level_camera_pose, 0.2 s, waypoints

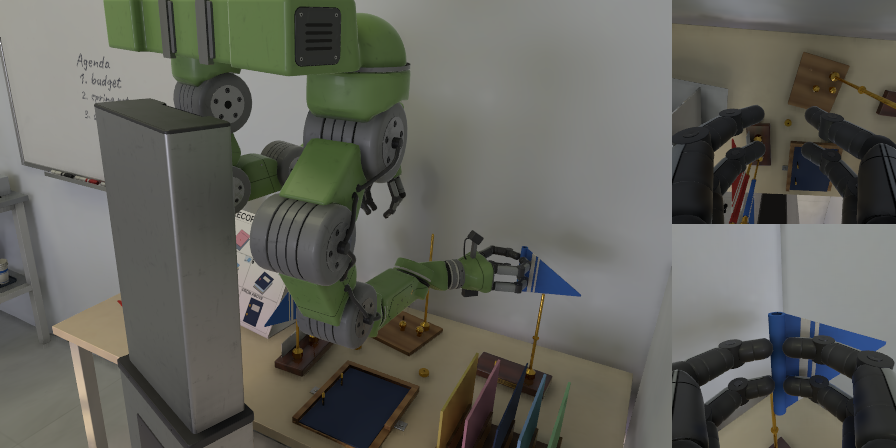R 400 488 1024, 97 0 24, 24 0 -97, 7, tips 18 -16 130, 18 7 130, -18 7 130, -18 -16 131. L 124 481 1343, 0 100 0, 88 0 -47, 34, tips 18 25 147, 18 -25 146, -18 -25 146, -18 25 146. Base. Camera 815, 1 36 93, 100 -2 0
R600622506597500524524500403007t500500500i500500500m500500500r500500500 L531620586500600500588500453034t500500500i500500500m500500500r500500500 B500500500

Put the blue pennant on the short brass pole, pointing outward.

R602622507597500523523500403000t500506497i500493496m500491494r500506497 L531620586500600500588500453035i500500501m500500501r500501501
